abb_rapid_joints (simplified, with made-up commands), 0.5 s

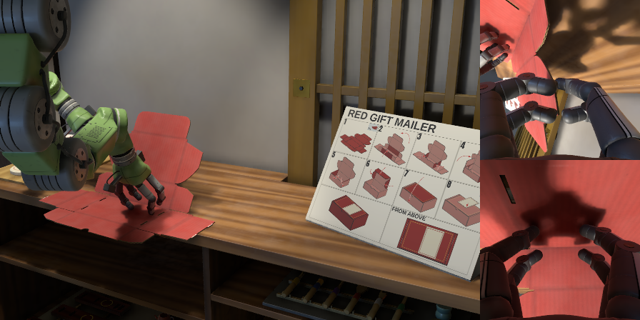R joints -23 -30 66 59 17 -88 -39, 503 -59 25, 40 0 -92, 2 100 1, 50, tips 19 -33 146, 18 33 146, -18 33 146, -18 -33 146. L joints 14 22 22 54 87 -119 -110, 621 150 109, 17 -70 -69, 83 49 -29, 0, tips 0 0 147, 18 -11 108, -18 -11 108, -18 11 108. Torso joints 756. Base. Camera -554 -930 572, 83 46 -31, 48 -88 -2
T_ROB_R: MoveAbsJ [-22.9,-30.1,66.3,59.3,16.7,-87.9,-39.3], v10, fine, tool0;
T_ROB_R: g_MoveTo 49.6;
T_ROB_R: Set_thumb [18.7,-33.0,146.0];
T_ROB_R: Set_index [18.4,32.5,146.4];
T_ROB_R: Set_middle [-18.4,33.0,146.2];
T_ROB_R: Set_ring [-18.4,-33.1,146.3];
T_ROB_L: MoveAbsJ [14.3,22.2,22.3,54.5,86.8,-119.0,-110.1], v10, fine, tool0;
T_ROB_L: g_MoveTo 0.0;
T_ROB_L: Set_thumb [0.5,-0.3,146.6];
T_ROB_L: Set_index [18.4,-11.2,108.5];
T_ROB_L: Set_middle [-18.4,-11.2,108.3];
T_ROB_L: Set_ring [-18.4,11.0,108.3];
Set_torso [756.3];
Set_base [0.0,0.0,0.0];

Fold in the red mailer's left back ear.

T_ROB_R: MoveAbsJ [-17.9,-8.7,64.0,35.1,34.3,-108.6,-36.0], v200, fine, tool0;
T_ROB_R: g_MoveTo 57.5;
T_ROB_R: Set_thumb [19.7,-38.0,148.0];
T_ROB_R: Set_index [18.4,35.5,147.4];
T_ROB_R: Set_middle [-18.4,33.7,146.2];
T_ROB_R: Set_ring [-18.4,-33.3,147.0];
T_ROB_L: MoveAbsJ [17.0,26.7,14.4,46.6,81.2,-117.3,-120.5], v200, fine, tool0;
T_ROB_L: Set_thumb [0.3,-0.1,146.5];
T_ROB_L: Set_index [18.4,-11.1,108.4];
T_ROB_L: Set_middle [-18.4,-11.9,108.5];
T_ROB_L: Set_ring [-18.4,10.9,108.5];
Set_torso [755.4];
Set_base [-0.1,0.1,0.0];
